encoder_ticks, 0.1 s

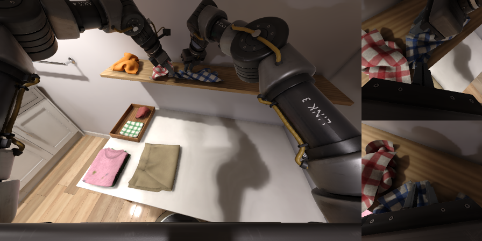R joints 110 -9 -123 27 -57 31 -63, 789 -42 1222, 46 20 -86, 41 -91 1, 21. L joints 119 11 -119 65 -42 35 -79, 701 46 1246, 25 -47 -85, -88 -47 0, 2. Torso joints 829. Base. Head 0 48. Camera 129 1 1523, 67 0 -74, 0 -100 0
3294,1942,649,2358,1400,2403,1331,21,3399,2170,692,2789,1567,2451,1149,2,829,0,0,2048,2047,2593

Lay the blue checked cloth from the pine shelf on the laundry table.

3291,1943,653,2362,1401,2395,1332,21,3399,2171,692,2789,1567,2451,1148,3,829,0,0,2048,2046,2594
